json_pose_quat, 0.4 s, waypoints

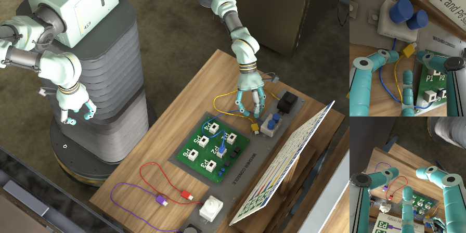R 363 -373 283, 0 0 -100, 0 100 0, 34, tips 0 -25 147, 21 12 147, -21 12 147. L 744 84 57, 50 -43 -75, 57 -49 66, 34, tips 0 25 147, 22 -13 147, -21 -12 146. Base. Camera 1160 -918 1701, -33 42 -84, 81 58 -2
{"right": {"position": [0.363, -0.373, 0.283], "rotation": [0.001, 0.000, -1.000, -0.001], "gripper": 0.034, "thumb": [0.000, -0.025, 0.147], "index": [0.021, 0.012, 0.147], "middle": [-0.021, 0.012, 0.147]}, "left": {"position": [0.744, 0.084, 0.057], "rotation": [0.321, 0.850, 0.390, 0.146], "gripper": 0.034, "thumb": [0.000, 0.025, 0.147], "index": [0.022, -0.013, 0.147], "middle": [-0.021, -0.012, 0.146]}, "base": [0.000, 0.000, 0.000]}

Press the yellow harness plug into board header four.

{"right": {"thumb": [0.000, -0.026, 0.147]}, "left": {"position": [0.765, 0.062, 0.033], "rotation": [0.360, 0.837, 0.378, 0.162], "thumb": [0.000, 0.025, 0.146]}}
